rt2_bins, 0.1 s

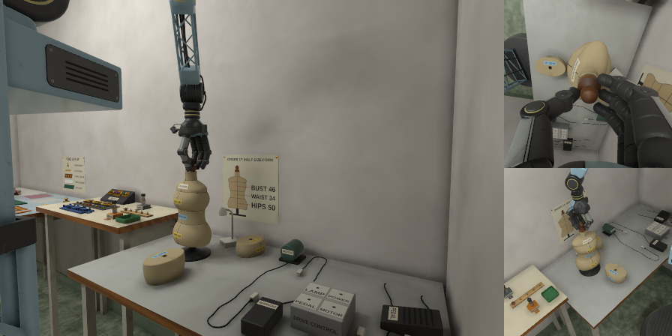R 696 -11 367, -1 0 -100, 98 -21 -1, 32, tips 0 -27 175, 30 24 177, 0 29 178, -30 22 176. Camera -273 -475 415, 97 23 -6, 23 -97 0

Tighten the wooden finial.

0 127 129 128 127 128 88 227 128 128 128 128 128 128 128 128 128 128 128 128
